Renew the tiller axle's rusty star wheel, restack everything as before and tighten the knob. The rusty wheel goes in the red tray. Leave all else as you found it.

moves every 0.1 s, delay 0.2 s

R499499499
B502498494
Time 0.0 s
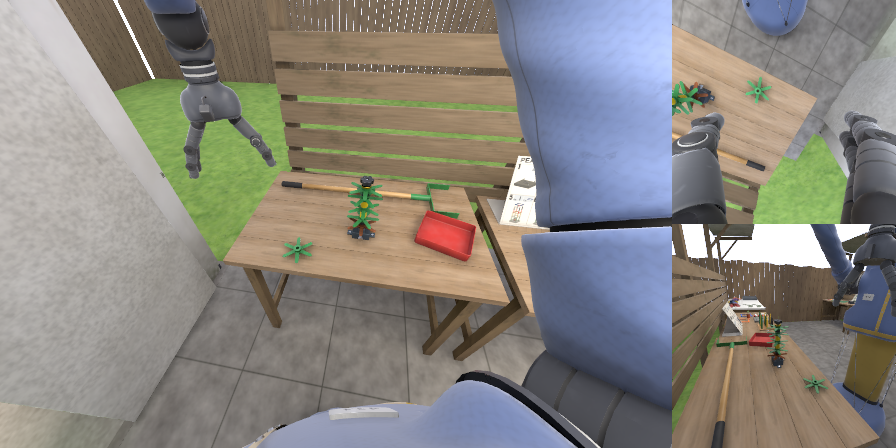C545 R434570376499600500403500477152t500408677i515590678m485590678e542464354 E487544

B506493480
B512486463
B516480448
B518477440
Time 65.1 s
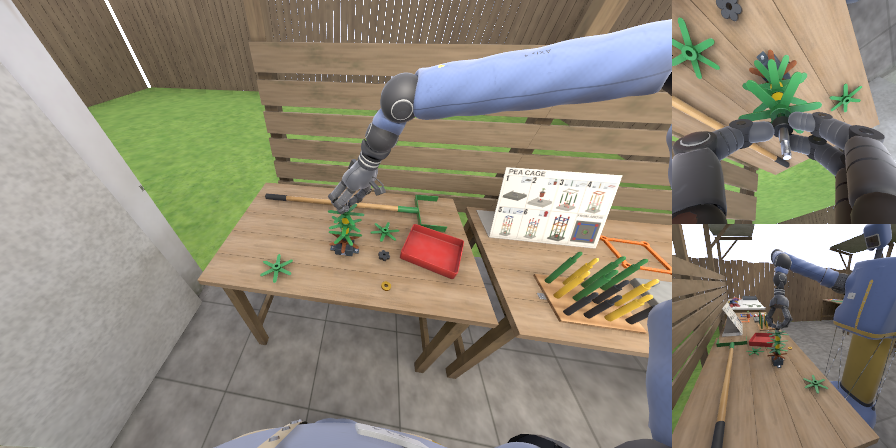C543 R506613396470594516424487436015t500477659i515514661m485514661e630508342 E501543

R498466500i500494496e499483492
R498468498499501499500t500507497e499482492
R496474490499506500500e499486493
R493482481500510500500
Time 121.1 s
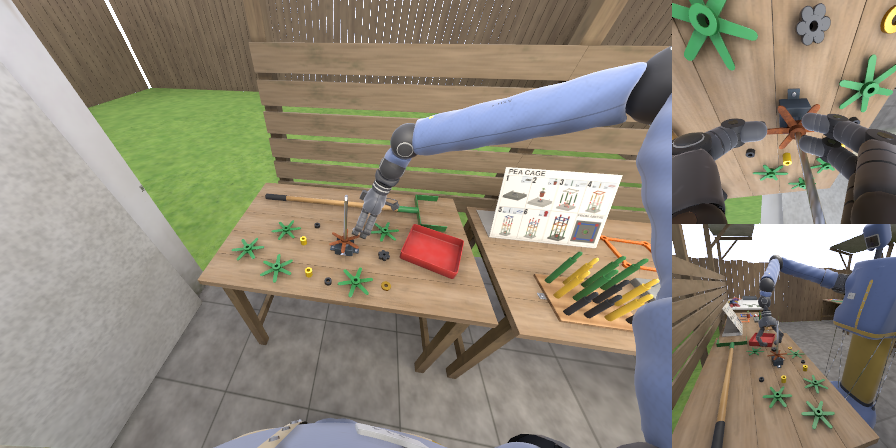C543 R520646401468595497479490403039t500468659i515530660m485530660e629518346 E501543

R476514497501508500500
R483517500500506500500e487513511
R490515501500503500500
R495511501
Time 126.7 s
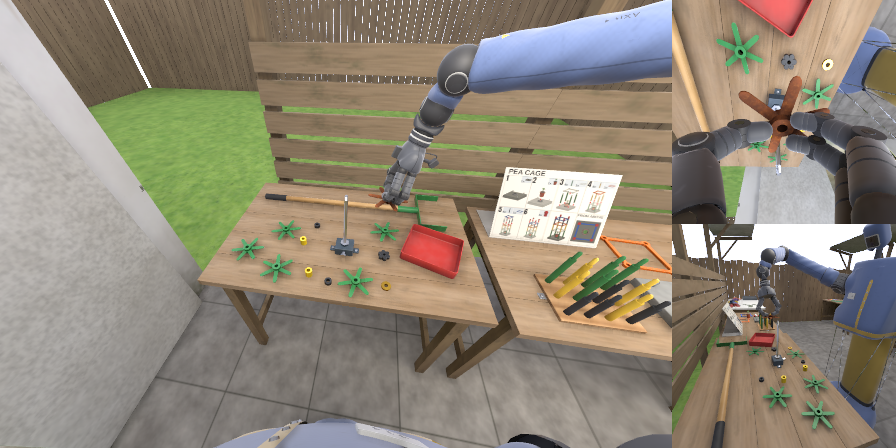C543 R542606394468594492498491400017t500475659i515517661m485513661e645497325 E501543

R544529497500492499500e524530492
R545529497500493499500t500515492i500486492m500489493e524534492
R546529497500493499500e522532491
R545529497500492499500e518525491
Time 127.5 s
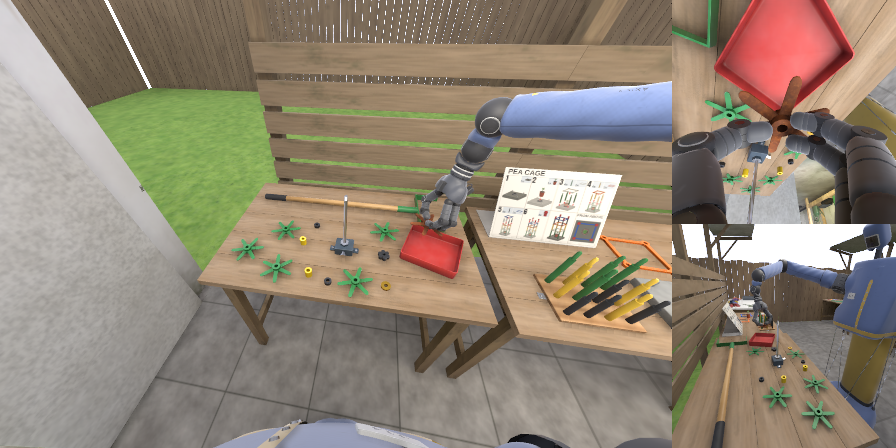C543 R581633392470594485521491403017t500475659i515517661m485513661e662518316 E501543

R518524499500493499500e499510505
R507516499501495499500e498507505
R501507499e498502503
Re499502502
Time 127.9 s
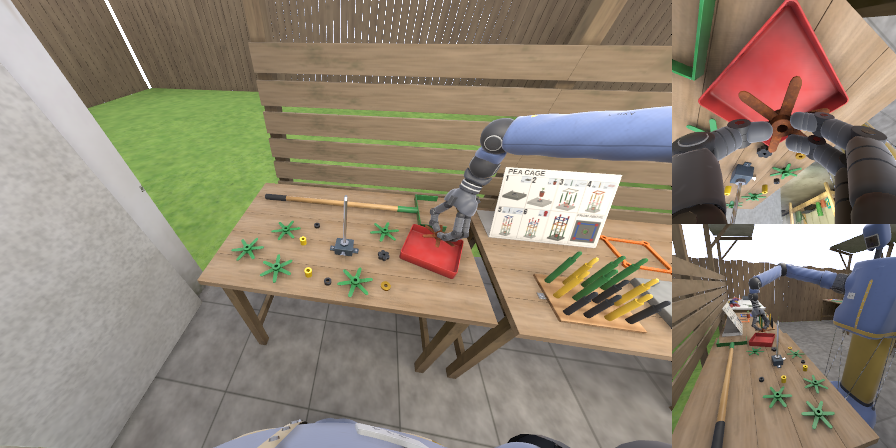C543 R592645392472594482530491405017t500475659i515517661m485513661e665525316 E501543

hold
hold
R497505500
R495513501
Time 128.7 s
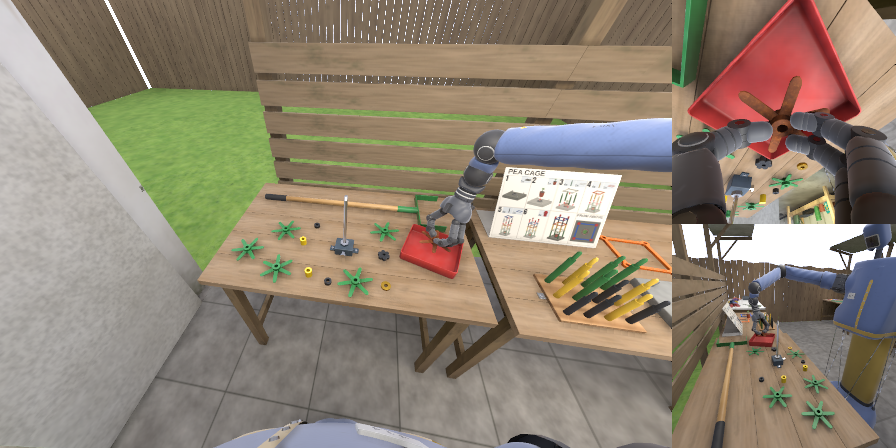C543 R591653392473595482532491406017t500475659i515517661m485513661e664530319 E501543

R499518499
R499510499t500511495i500489495m500492496
R499503499t500504498i500496498m500497498
R499501499t500499500i500501500m500501500
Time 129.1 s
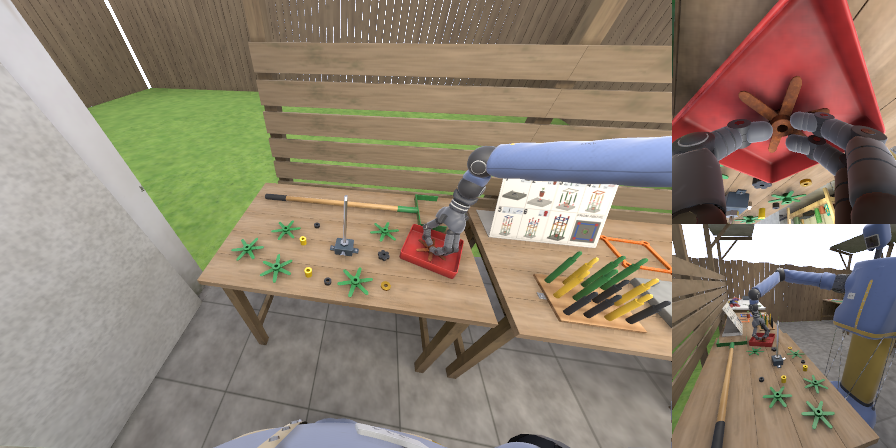C543 R591665392473595482532491406017t500475659i515517661m485513661e664537321 E501543

Rt500498500i500502500m500502500
Rt500496500i500504500m500504500
Rt500495500i500505501m500505500
Rt500489500i500514500m500518499
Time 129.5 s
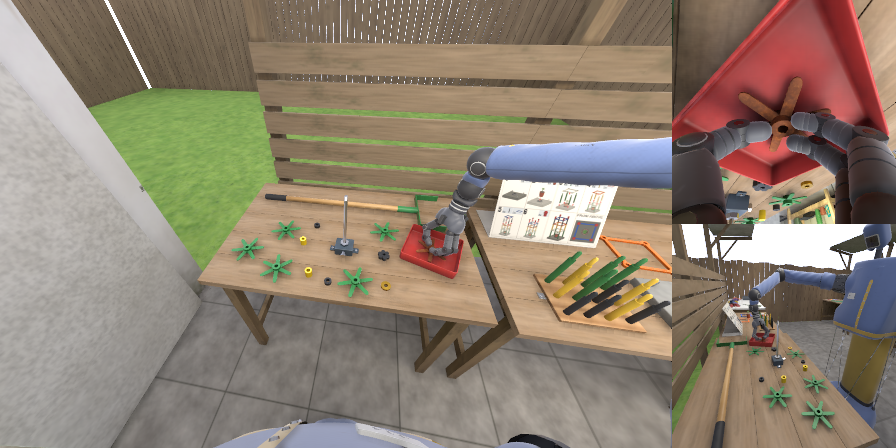C543 R591666393473595482532491406020t500474659i515518660m485514661e664538321 E501543

R499499498t500490500i500515500m500514499
R499498498t500491501i500515500
R499492498i500511500
R499484499t500503501i500501501
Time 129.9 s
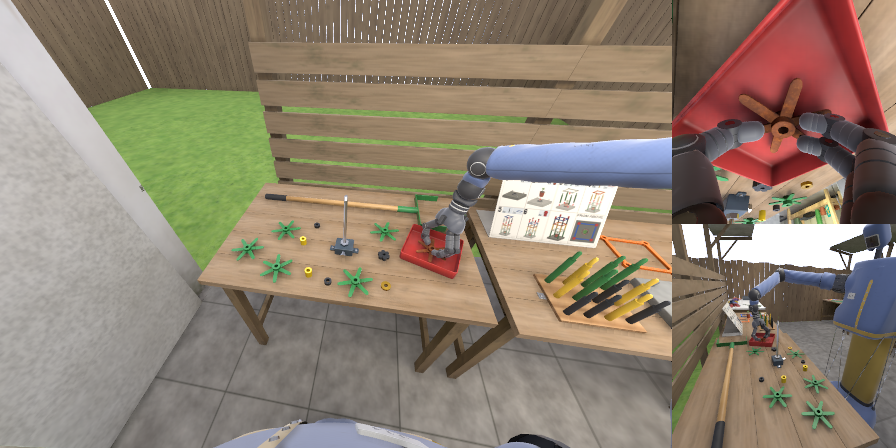C543 R591666392473595482532491406042t500464658i515529659m485529660e664538321 E501543

R499475499t500506500i500496501m500499500
R497469499500502500500t500507499m500499500
R488469497499508500500i500496500
R476472495499513499500i500499500e503493495
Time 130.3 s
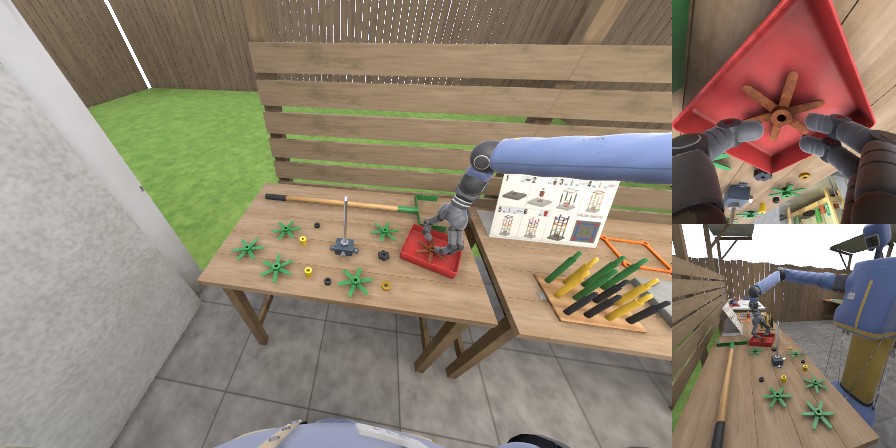C543 R591659392473595483532492405043t500465659i515532660m485530660e665536319 E501543

R461478492500515499500t500501500i500499500e500496499
R448484489500515500500t500501500e498500503
R443490486500515500500e493505509
R443494486500514500500e493506511
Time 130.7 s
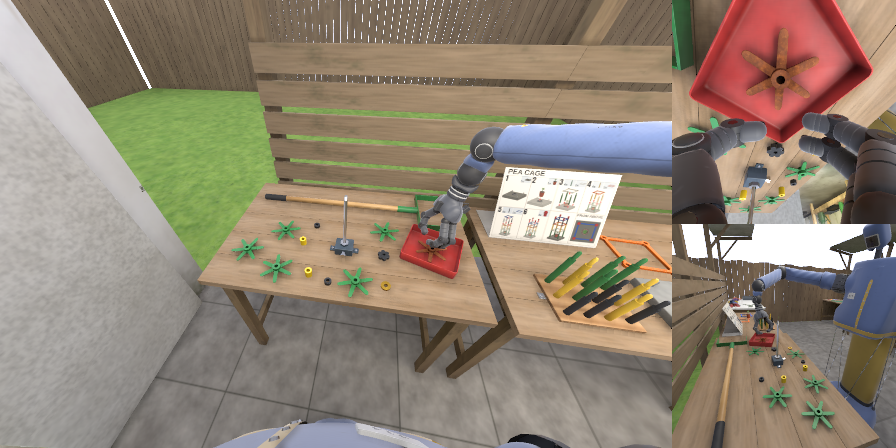C543 R582649391471595487516491402039t500468658i515530660m485529660e666532317 E501543

R443498485500514501500e491507513
R443499485500514501500e488507516
R443500484500514500500e484508520
R443501484500514500500e480508523
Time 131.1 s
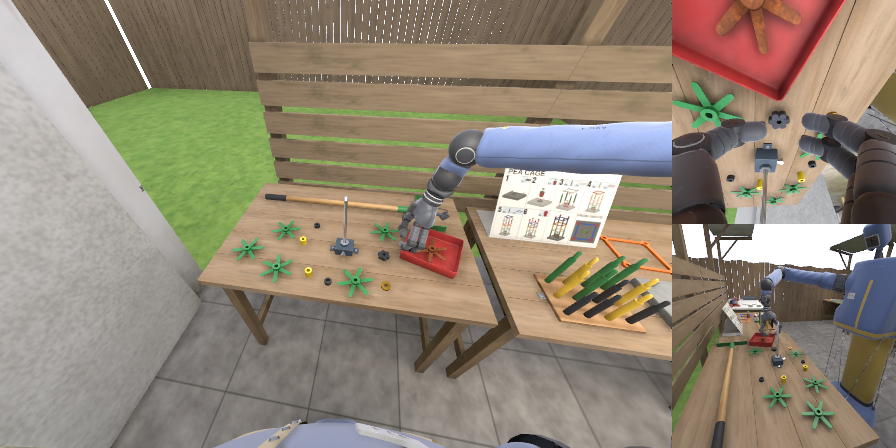C543 R555647384469595494492491401038t500468658i515530660m485529660e662533322 E501543

R443502484500515501500e479507523
R442502484500516501500e474507526
R443501485500516500500e469506529
R442500486500517500500e464505531
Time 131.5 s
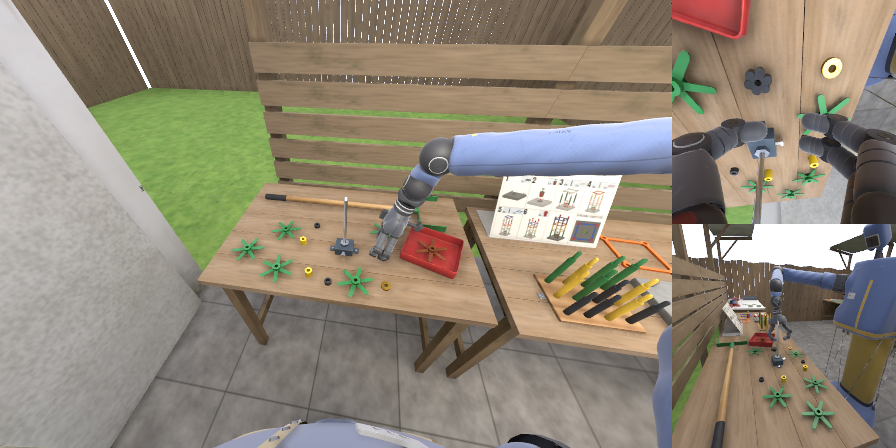C543 R531648378469595500471491405038t500469658i515530660m485529660e653535332 E501543

R443499488500517500500e461503531
R442498490501517500500e456503532
R442497493501516500500e450501532
R441497494500516500500e446499531
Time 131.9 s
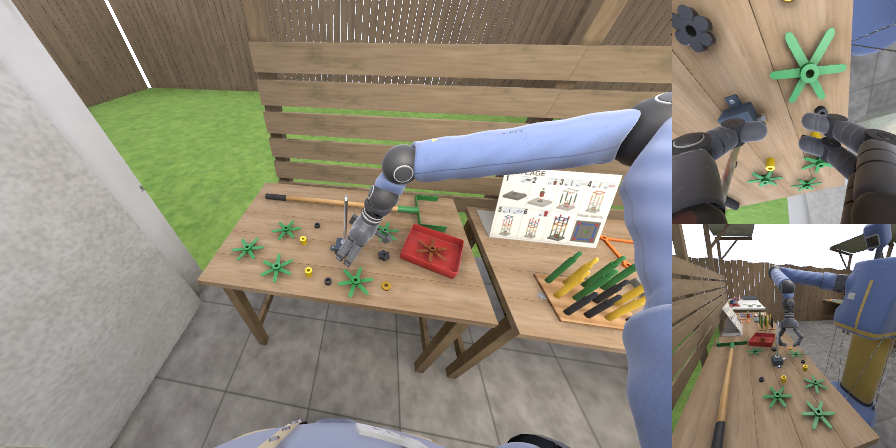C543 R507648373470595508448491415038t500469658i515530660m485529660e636536346 E501543

R442497496500515500500e443498528
R441498498500515500500e440500526
R441499499501515500500e436503524
R440500500501514500500e434503521
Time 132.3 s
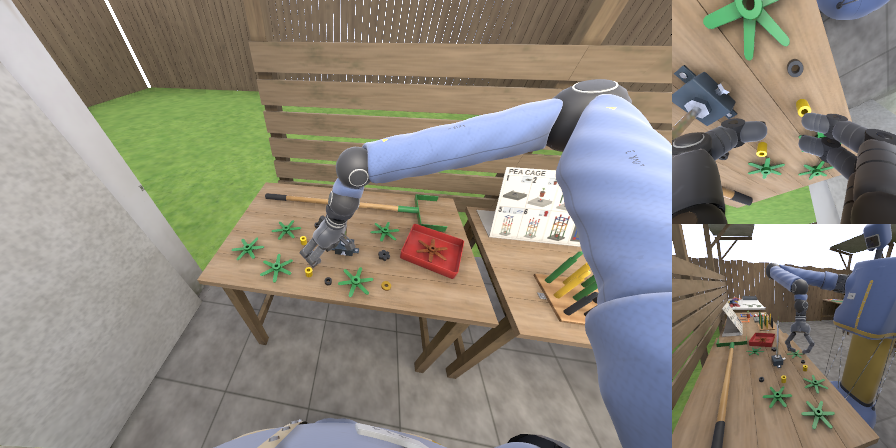C543 R486647371473595514432491427038t500469658i515530660m485529660e612535359 E501543

R442504501501514500500e434505517
R443508501500515500500e432506513
R451513501501516500500
R460517501501515500500
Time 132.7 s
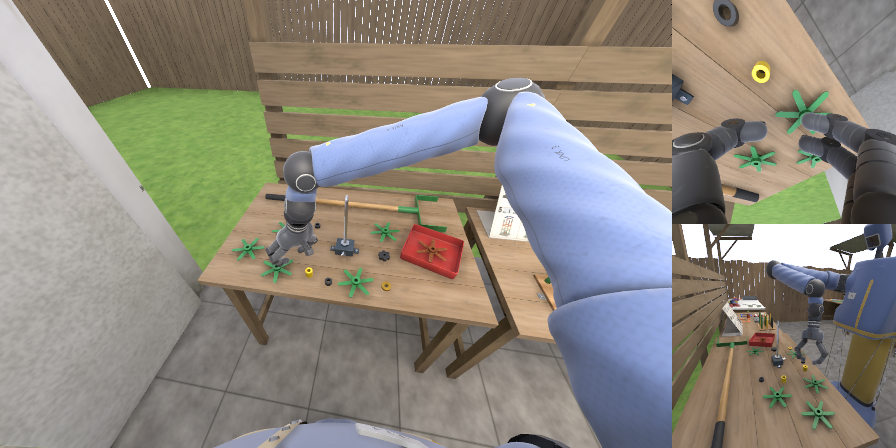C543 R458649372477595520416491446038t500469658i515530660m485529660e583536369 E501543

R476516500501512500500
R490513499501508500500
R498506499
hold
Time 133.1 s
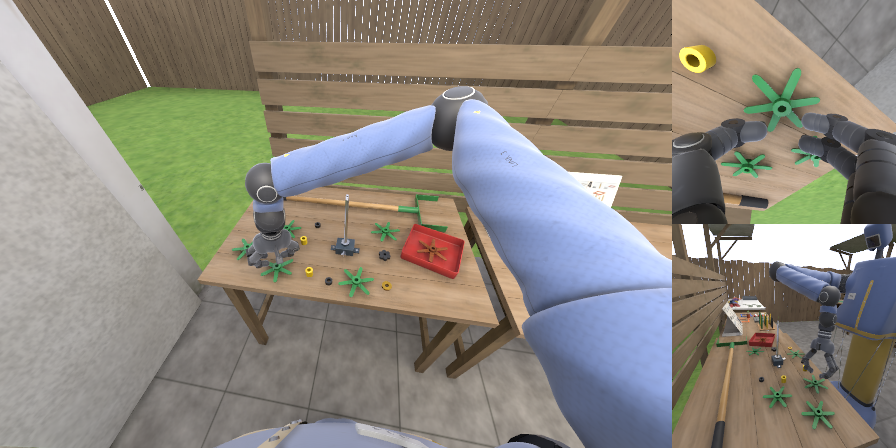C543 R445655373482595524408492462038t500469658i515530660m485529660e561540371 E501543

hold
hold
R499506499
R499514499
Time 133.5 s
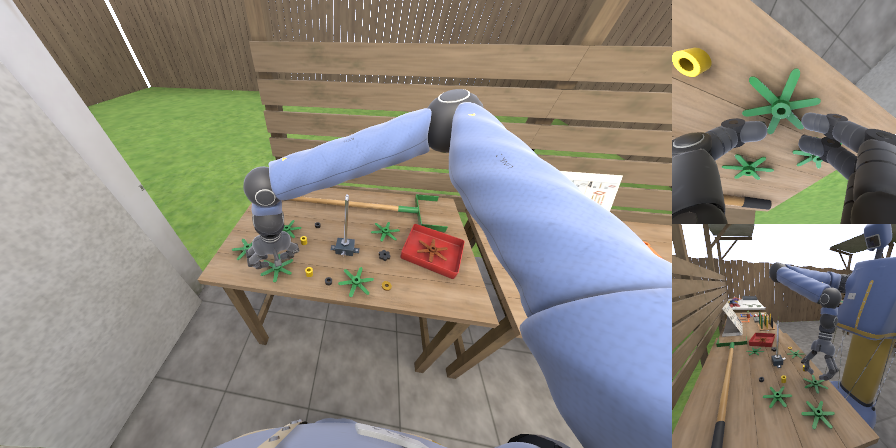C543 R444657373482595525407492465038t500469658i515530660m485529660e559541372 E501543

R499520499
R499520499
R499515499500500500500e499512501
R499509499t500504500i500496500m500496500e501505500
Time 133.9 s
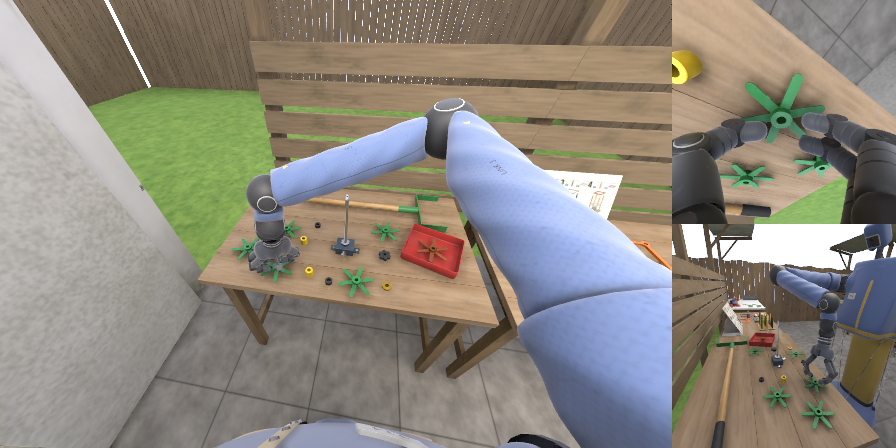C543 R444662373482595525407492465038t500469658i515530660m485529660e559546372 E501543

R499503499t500505500i500495500m500495500
R500501498i500495500m500495500
Rt500503500i500495500m500495500
Rt500498500i500495500m500495500
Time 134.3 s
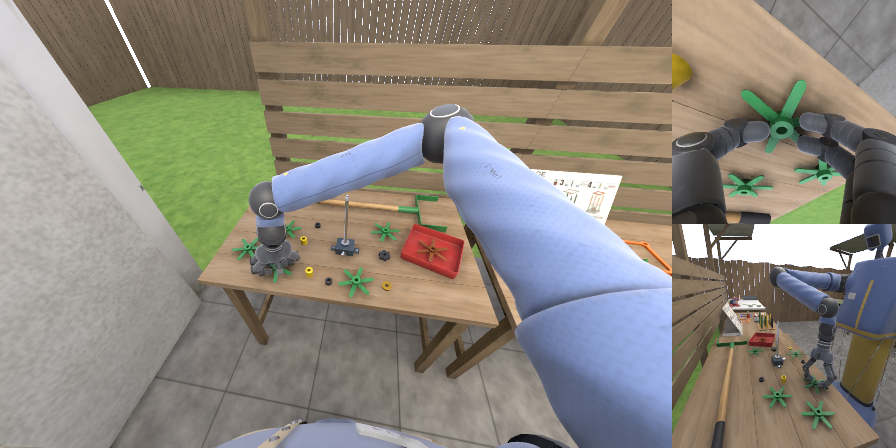C543 R444667373482595525407492465031t500472658i515526660m485526660e558548372 E501543

Ri500495500m500495500
Ri500495500m500495500
Ri500495500m500495500
Ri500495500m500495500
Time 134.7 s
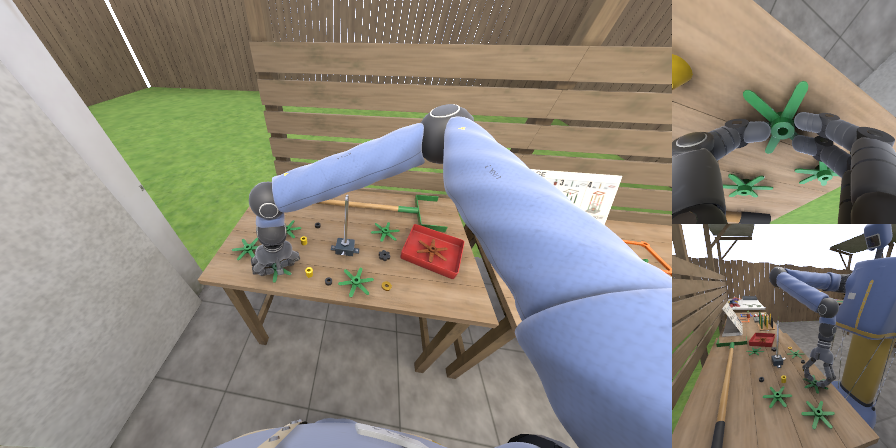C543 R444667372482595525407492465026t500472658i515521660m485521660e558548372 E501543

Ri500500501m500495500
Ri500501500m500495500
Rm500495500
Rt500506500i500497499m500498499
